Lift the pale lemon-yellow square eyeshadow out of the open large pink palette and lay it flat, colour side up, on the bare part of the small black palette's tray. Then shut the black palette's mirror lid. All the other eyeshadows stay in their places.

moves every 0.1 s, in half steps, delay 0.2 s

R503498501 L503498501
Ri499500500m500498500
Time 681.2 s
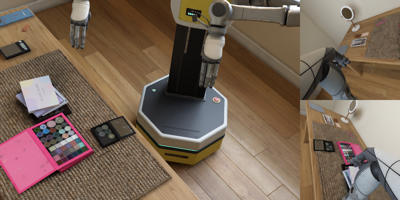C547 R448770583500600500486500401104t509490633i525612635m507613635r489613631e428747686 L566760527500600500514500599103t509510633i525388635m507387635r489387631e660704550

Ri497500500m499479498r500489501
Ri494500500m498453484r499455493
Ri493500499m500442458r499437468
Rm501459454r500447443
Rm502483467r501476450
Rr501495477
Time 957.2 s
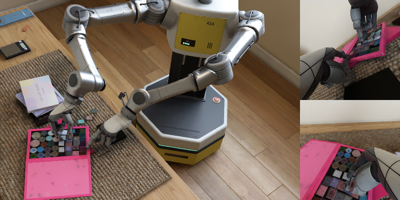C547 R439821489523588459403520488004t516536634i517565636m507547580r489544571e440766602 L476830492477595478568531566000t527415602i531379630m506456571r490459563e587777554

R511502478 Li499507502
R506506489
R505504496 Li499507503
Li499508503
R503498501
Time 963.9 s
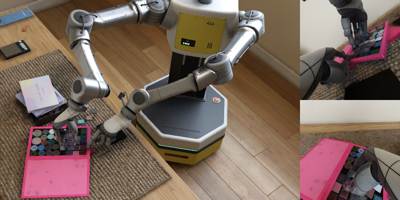C547 R444822484524588459403520487003t516536634i517565636m507547580r489544571e443766597 L476830492477595479568531566000t527415602i531382631m506456571r490459563e586777554

R490496549497504519500 Li499510504
R489496557498504522500
R488498561498504522500
R489500558498504520500e482492535 Li500509503
R490502549499504518500 Li500508503
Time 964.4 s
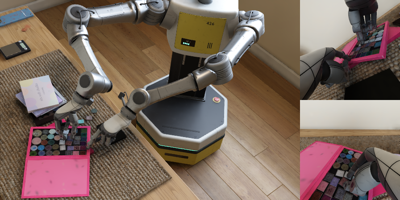C547 R440821496507590457401503489003t516536634i517565636m507547580r489544571e438765606 L476830492477595478568531566000t527415602i531382632m506456571r490459563e586777554

R493502540500502515500
R494506526 Li500508502
R496508517 Li500507502
R499506507500500500500 Li500507502
R501500502 Li500509503
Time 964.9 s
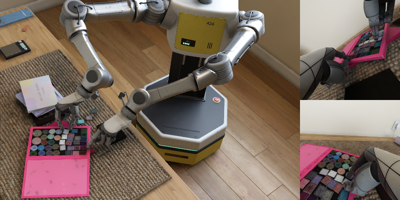C547 R438822505497590456401492491003t516536634i517565636m507547580r489544571e435764613 L476830492477595479568531566000t527415602i531381631m506456571r490459563e586777554

hold
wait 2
R503500501
Li499509502
hold
hold
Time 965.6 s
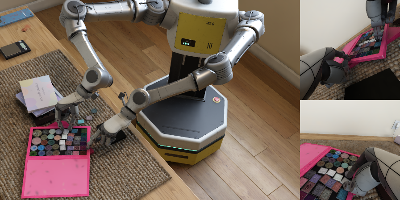C547 R438823505497590456401492491003t516536634i517565636m507547580r489544571e434765613 L476830492477595479568531566000t527415602i531381631m506456571r490459563e586777554

R503500501
Li500510503
L504508505
Li500511504
hold
hold
R500498500 Li499510503
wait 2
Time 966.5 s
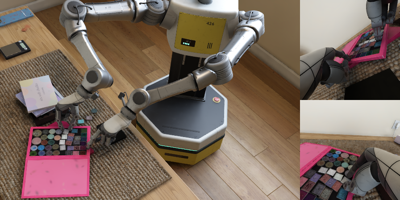C547 R438823505497590456401492491003t516536634i517565636m507547580r489544571e434765613 L476830492477595479568531566000t527415602i531382631m506456571r490459563e586777554

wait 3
R501498502
hold
hold
R500498500 Li500509503
hold
hold
R501498502
hold
hold
R500498500 Li499509504
hold
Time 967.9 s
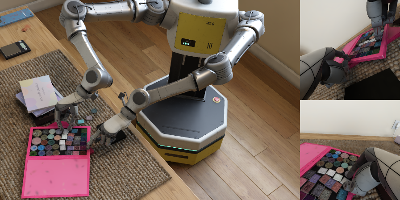C547 R437823505497590456401492491003t516536634i517565636m507547580r489544571e434765613 L476830492477595479568531566000t527415602i531381631m506456571r490459563e586777554

hold
Li500510503
Li500511503
R500498500
Li500509502
R501498502 Li500507502
R501498502 Li500508502
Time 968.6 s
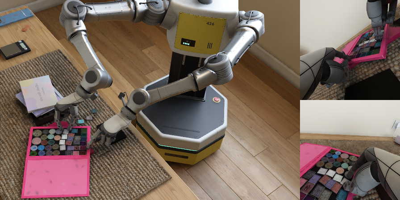C547 R437823505497590456401492491003t516536634i517565636m507547580r489544571e434765613 L476830492477595478568532566000t527415602i531382631m506456571r490459563e586777554

hold
R500498500
Li499508503
R501498502
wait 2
R500498500
R498498501 Li500509503
hold
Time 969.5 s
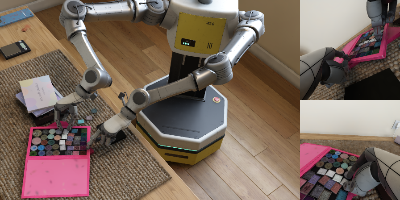C547 R436823505497590456401492491004t516536634i517565636m507547580r489544571e434765613 L476830492477595478568531566000t527415602i531381631m506456571r490459563e586777554

hold
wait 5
R503494501
R503492501
R503490501
R502490499
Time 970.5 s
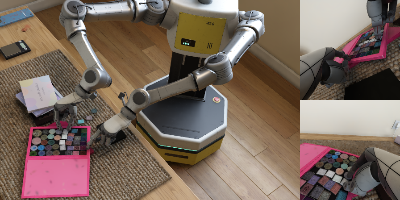C547 R436823505497590456401492491004t516536634i517565636m507547580r489544571e434765613 L476830492477595478568531566000t527415602i531381631m506456571r490459563e586777554

hold
hold
hold
R499498487501500493500
R498498473502500484500
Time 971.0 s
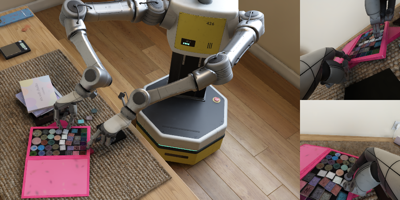C547 R436821505497590456401492491004t516536634i517565636m507547580r489544571e434764613 L476830492477595478568531566000t527415602i531381631m506456571r490459563e586777554

R494498459503502475500 Li499509502
R494496453503502471500
R495496457502500473500e517502467
R494498466501500480500e515500474 Li499510503
R498502479500500489500 Li499511503
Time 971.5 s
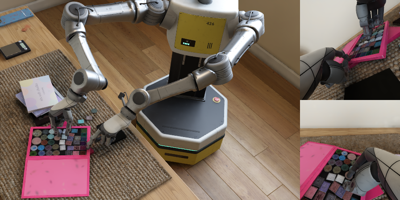C547 R435821495516589458401514492004t516536634i517565636m507547580r489544571e438765607 L476830492477595479568531566000t527415602i531382630m506456571r490459563e586777554

R500504489498502496500
R500502496
R500500500500500500500 Li500511504
hold
R503498501
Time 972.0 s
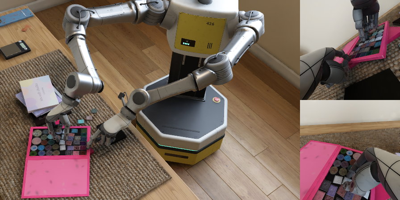C547 R435823491521588458402520492004t516536634i517565636m507547580r489544571e439765604 L476830492477595479568531566000t527415602i531382630m506456571r490459563e586777554

Li499510504
R502498499
R502498499
Li500509503
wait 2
Li500508502
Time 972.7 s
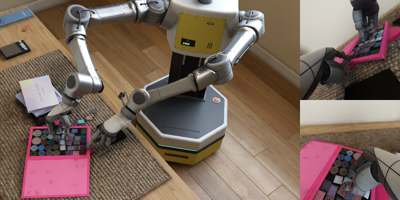C547 R435822491521588458402520492004t516536634i517565636m507547580r489544571e439765604 L476830492477595478568532566000t527415602i531382631m506456571r490459563e586777554

R501500502
hold
R501500502
R503500501
R503502501
Li499509503
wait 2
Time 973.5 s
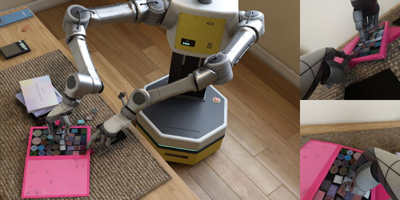C547 R435823491521588458402520492004t516536634i517565636m507547580r489544571e439766604 L476830492477595478568531566000t527415602i531381631m506456571r490459563e586777554

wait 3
R503498501
hold
R504498500
hold
hold
R503498503
hold
hold
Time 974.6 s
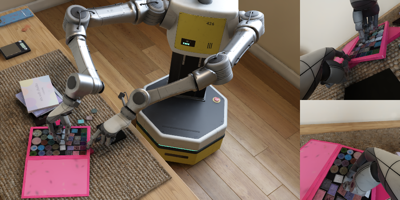C547 R436823491521588458402519492004t516536634i517565636m507547580r489544571e439766604 L476830492477595479568531566000t527415602i531381631m506456571r490459563e586777554

Li500509503
R503498501
hold
R504498500
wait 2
R503498501
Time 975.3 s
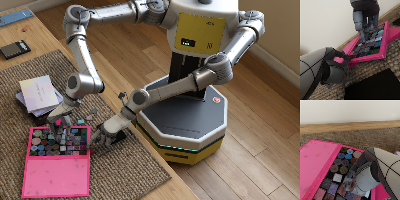C547 R436823491521588458402520492004t516536634i517565636m507547580r489544571e439766604 L476830492477595478568531566000t527415602i531381631m506456571r490459563e586777554

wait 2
R503498503
hold
R504498500
hold
R503498501
R503498503
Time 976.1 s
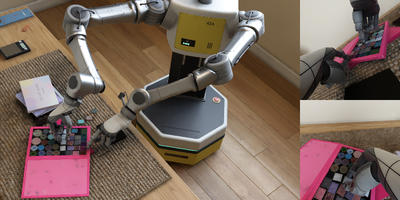C547 R437823491521588458402520492004t516536634i517565636m507547580r489544571e439766604 L476830492477595478568531566000t527415602i531381631m506456571r490459563e586777554

hold
hold
R503498501
R504498500 Li499508503
hold
hold
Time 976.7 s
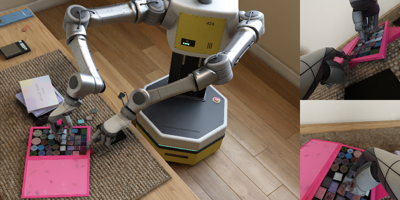C547 R437823491521588458402520492004t516536634i517565636m507547580r489544571e439766604 L476830492477595478568531566000t527415602i531381631m506456571r490459563e586777554

hold
R503500503
hold
R503498501 Li500509503
hold
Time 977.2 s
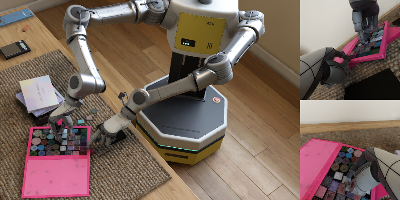C547 R438823492521588458402519492004t516536634i517565636m507547580r489544571e439766604 L476830492477595478568531566000t527415602i531381631m506456571r490459563e586777554

R504498500
hold
hold
hold
hold
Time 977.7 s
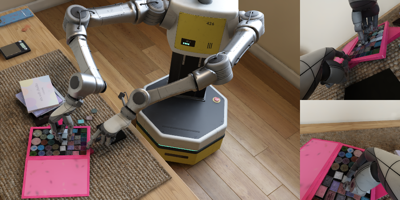C547 R438823491521588458402519492004t516536634i517565636m507547580r489544571e439766604 L476830492477595478568531566000t527415602i531381631m506456571r490459563e586777554

hold
R501496502i500499499
R501494502
R500492500
R500492500
R501490502
Ri500501501
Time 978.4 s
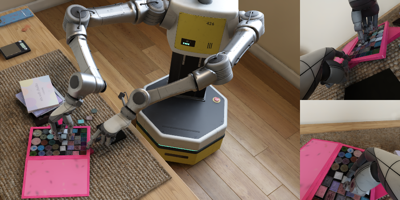C547 R438822491521588458402520492003t516536634i517564635m507547580r489544571e439765604 L476830492477595478568531566000t527415602i531381631m506456571r490459563e586777554

R503496501
hold
hold
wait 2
R502488510 Li500508502
R502480521
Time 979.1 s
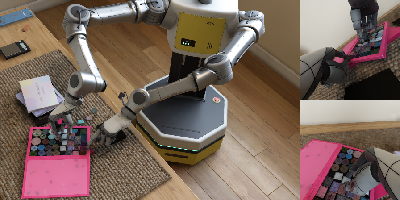C547 R438822491521588458402520492004t516536634i517565636m507547580r489544571e439765604 L476830492477595478568531566000t527415602i531381631m506456571r490459563e586777554

R503478533499500507500
R507484543499500513500 Li499508503
R509490548498498522500
R509496548498498527500
R507498543499500524500e491494521
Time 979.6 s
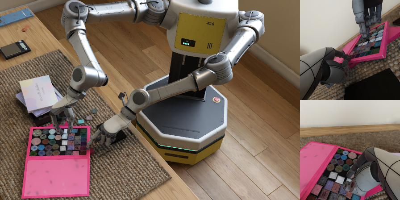C547 R438818499515589457401512492004t516536634i517565636m507547580r489544571e436763611 L476830492477595479568531566000t527415602i531381631m506456571r490459563e586777554

R506500534499500520500
R504498526499498513500
R506500519499498509500
R503500512
R502500504501500502500 Li500509503
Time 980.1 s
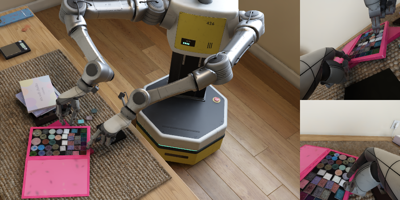C547 R439817509499590455401494491004t516536634i517565636m507547580r489544571e433762616 L476830492477595479568531566000t527415602i531381631m506456571r490459563e586777554

hold
hold
hold
hold
R490498491500494500500
R478498479500486500500
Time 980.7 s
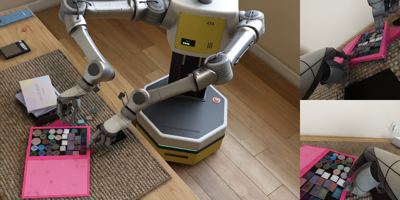C547 R439817509497590456401492490004t516536634i517565636m507547580r489544571e433762616 L476830492477595478568531566000t527415602i531381631m506456571r490459563e586777554

R466498471500478500500
R460498465498474501500
R456500462498472501500
R457504459498472501500
R457508459498474501500 Li499509503
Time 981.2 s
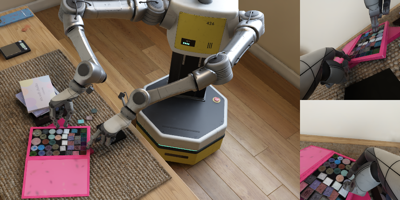C547 R431818502505590456404492474004t516536634i517565636m507547580r489544571e433763618 L476830492477595478568531566000t527415602i531381631m506456571r490459563e586777554

R459512463498476501500e505512481
R466510469498480501500e506510482
R475508476498484501500e506510482
R483512485
R492510492
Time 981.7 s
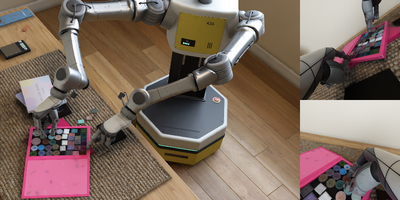C547 R421820492514590458412493454004t516536634i517565636m507547580r489544571e434765614 L476830492477595478568531566000t527415602i531381631m506456571r490459563e586777554

R497506497498500501500
hold
R503498501
hold
hold
